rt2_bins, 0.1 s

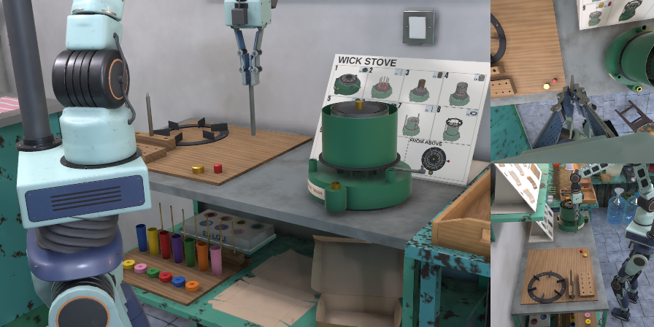R 419 288 1118, 0 1 -100, 69 -72 -1, 10. Base. Camera -43 -1182 1408, 27 91 -31, 95 -30 -5

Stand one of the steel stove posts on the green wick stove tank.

0 133 109 128 129 128 132 255 128 128 128
